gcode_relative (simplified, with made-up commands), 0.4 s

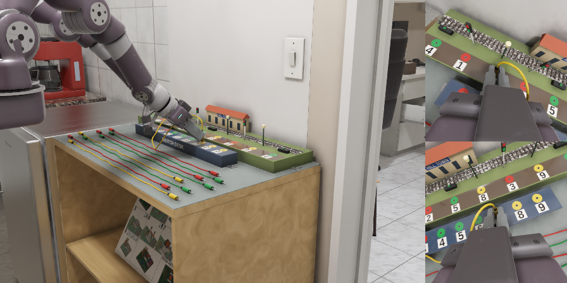R 594 -98 63, 71 -13 -69, -19 -98 0, 9. L 670 166 64, 72 24 -65, 31 -95 0, 9. Base. Camera -167 -1174 408, 58 77 -27, 80 -61 -1

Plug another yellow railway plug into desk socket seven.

T1 G91 G1 X-1.3 Y0.0 Z-6.2 A0.0 B0.6 C-0.1 S0.1
T2 G91 G1 X-0.8 Y0.0 Z-6.2 A-0.2 B0.6 C0.1 S0.0
